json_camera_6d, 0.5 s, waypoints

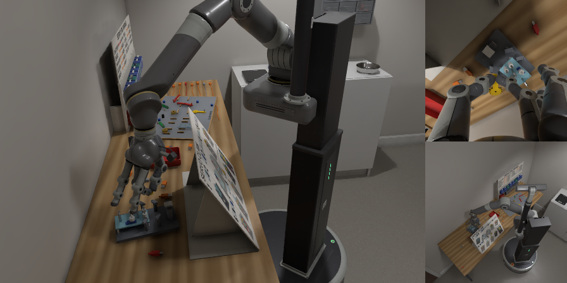R -188 137 1054, -2 88 48, -57 38 -72, 0, tips 0 -14 175, 30 94 176, 0 9 178, -30 108 171. Base. Camera 1611, -4 -87 -50
{"arm": {"position": [-0.188, 0.137, 1.054], "rotation": [0.818, 0.289, -0.496, -0.574, 0.384, -0.723], "gripper": 0.000, "thumb": [0.000, -0.014, 0.175], "index": [0.030, 0.094, 0.176], "middle": [0.000, 0.009, 0.178], "ring": [-0.030, 0.108, 0.171]}, "base": [0.000, 0.000, 0.000]}

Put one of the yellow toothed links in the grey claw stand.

{"arm": {"position": [-0.194, 0.184, 0.995], "rotation": [0.933, 0.192, -0.304, -0.358, 0.404, -0.842], "gripper": 0.000, "thumb": [0.000, -0.005, 0.171], "index": [0.030, 0.094, 0.176], "middle": [0.000, -0.003, 0.172], "ring": [-0.030, 0.109, 0.170]}, "base": [0.000, 0.000, 0.000]}
